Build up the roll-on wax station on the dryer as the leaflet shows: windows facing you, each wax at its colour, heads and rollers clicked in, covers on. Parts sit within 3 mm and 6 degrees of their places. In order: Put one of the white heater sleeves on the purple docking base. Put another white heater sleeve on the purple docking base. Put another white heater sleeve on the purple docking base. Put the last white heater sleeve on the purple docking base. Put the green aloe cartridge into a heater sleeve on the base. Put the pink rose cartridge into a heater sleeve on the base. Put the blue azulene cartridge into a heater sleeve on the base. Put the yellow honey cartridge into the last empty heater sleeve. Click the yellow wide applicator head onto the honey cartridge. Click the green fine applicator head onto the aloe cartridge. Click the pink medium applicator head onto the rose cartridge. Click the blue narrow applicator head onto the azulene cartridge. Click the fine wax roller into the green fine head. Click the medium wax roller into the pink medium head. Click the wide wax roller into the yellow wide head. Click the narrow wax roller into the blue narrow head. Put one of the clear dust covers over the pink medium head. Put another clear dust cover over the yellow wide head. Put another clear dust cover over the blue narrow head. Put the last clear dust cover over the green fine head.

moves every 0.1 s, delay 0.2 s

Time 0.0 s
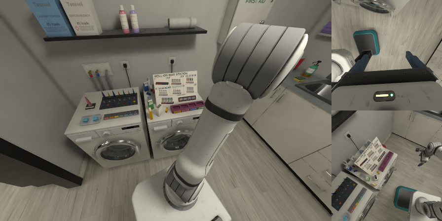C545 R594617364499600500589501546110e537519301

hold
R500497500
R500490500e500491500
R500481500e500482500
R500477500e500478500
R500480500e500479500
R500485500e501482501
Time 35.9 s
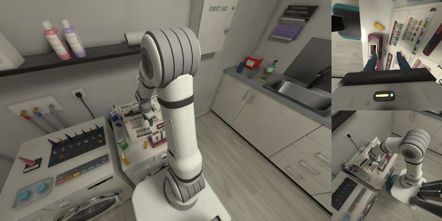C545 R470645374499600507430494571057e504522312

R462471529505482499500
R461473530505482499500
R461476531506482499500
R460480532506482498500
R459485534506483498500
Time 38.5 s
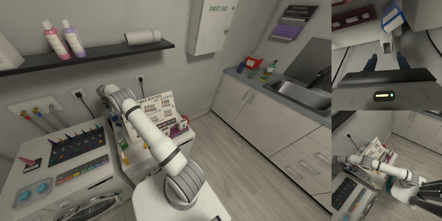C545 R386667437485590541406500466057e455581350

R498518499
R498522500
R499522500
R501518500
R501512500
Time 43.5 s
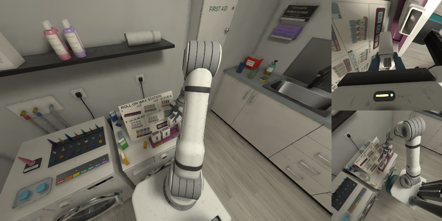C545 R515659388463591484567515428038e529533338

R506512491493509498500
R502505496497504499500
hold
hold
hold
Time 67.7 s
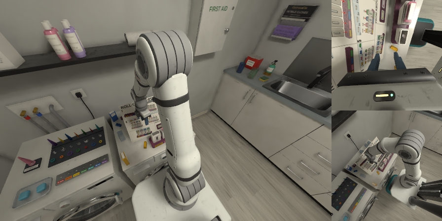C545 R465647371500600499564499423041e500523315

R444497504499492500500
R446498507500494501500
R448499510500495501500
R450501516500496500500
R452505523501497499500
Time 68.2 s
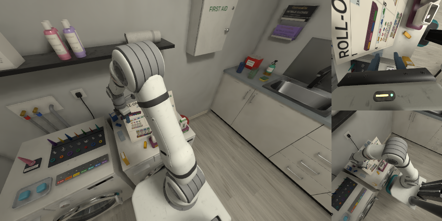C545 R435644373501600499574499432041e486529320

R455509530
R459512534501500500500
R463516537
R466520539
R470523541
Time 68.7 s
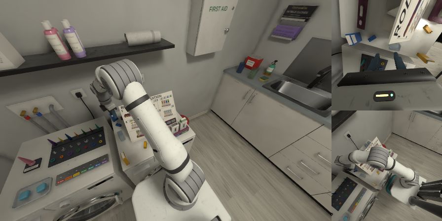C545 R409648386502600500577498436041e469545331

R473524542
R476524541501500502500
R478523538
R483519531500499502500
R488514522
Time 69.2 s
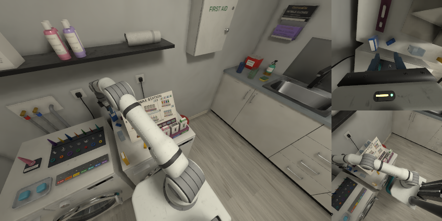C545 R393660407502600500577499436041e456572346

R495507512
hold
R500499500
hold
R500501500
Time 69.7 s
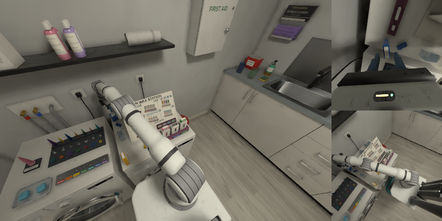C545 R387666417500600500577500436041e452592352

R499509500
R499517499
R499521499
R499517500501499500500
R500511500
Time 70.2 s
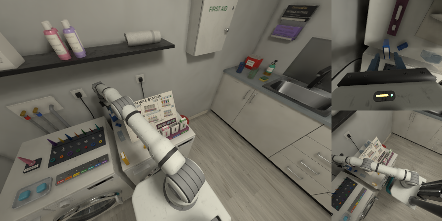C545 R387670417500600500577500436041e452594353

R500505500500500500500
hold
hold
R500499500500500500460
hold
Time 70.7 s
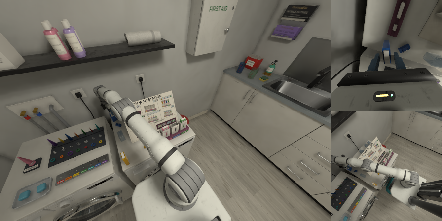C545 R387675417500600500578500437041e451597353

hold
hold
hold
hold
R500498499
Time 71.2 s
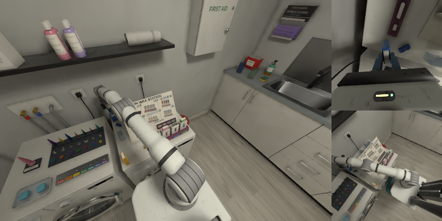C545 R387675417500600500578500437022e451597353

R500489499
R502478499
R509467499501502501500
R518461498502503501500
R526456496503505502500
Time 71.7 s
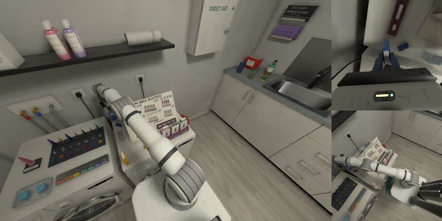C545 R387669417500600500577500437022e452594352

R531457495504506502500
R534457495504506502500
R535459495503506502500
R536460495503506503500
R536460495503507503500
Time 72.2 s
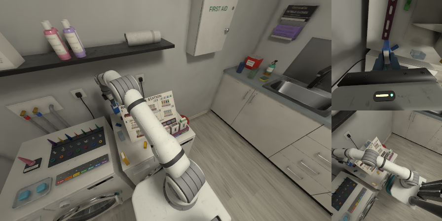C545 R405645415496600508570508429022e466558344

R537460496502507502500
R537461496502506502500
R538462496502506502500
R539462495502507502500
R540463495501507502500
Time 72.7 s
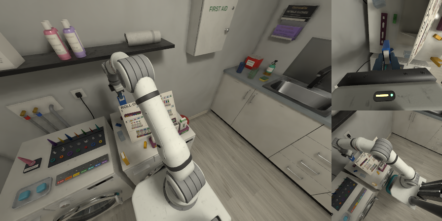C545 R422626413492599513561515422022e480541336

R541465494501506502500
R543469492501505501500
R545474489500505500500
R548484486499504499500
R550495484498503499500
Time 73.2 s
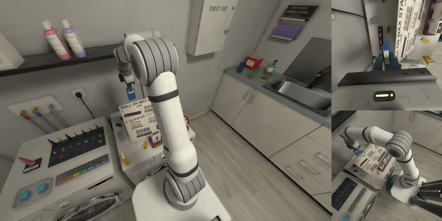C545 R445607410490598516551519416022e496528324

R550506483498503499500
R548515483497502498500
R546522484497501497500
R545526486497501497500
R545527486498501498500
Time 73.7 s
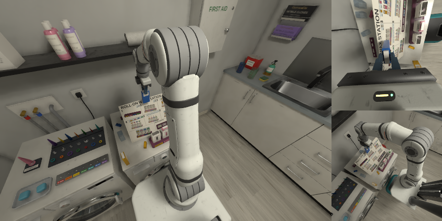C545 R474611400493599512547514413022e510520311

R544528485498501498500
R543529485497501498500
R542530485497500498500
R542531484497500498500
R541529483497500497500
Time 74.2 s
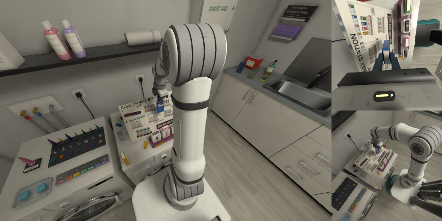C545 R495625393496600508546509412022e514519309

R537526482496499497500
R532523483496498498500
R525519486497499499500
R518514488497499499500
R510507493
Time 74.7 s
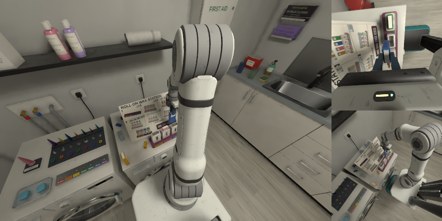C545 R515640384499600502548502412022e519520312

hold
hold
hold
hold
R499495500500501499500
R498491500501501498500
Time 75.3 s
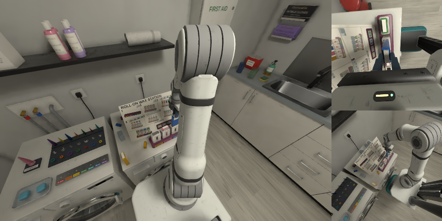C545 R519642382500600500548500412021e520520313

R498493500
R499497500
hold
hold
hold
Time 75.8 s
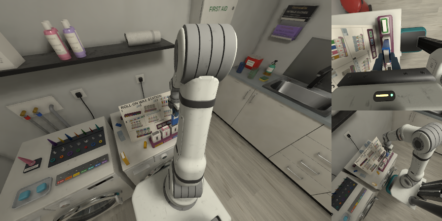C545 R518640382502600501547500412021e520520311

hold
R500502500
R500504500
R500505500
R500506500
R500506499
R500508499
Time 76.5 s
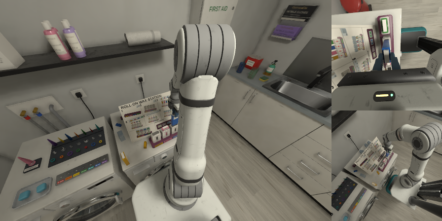C545 R518641382502600501547500412021e520520312

R500515500
R500523500
R500527500
R500527500
R500527500
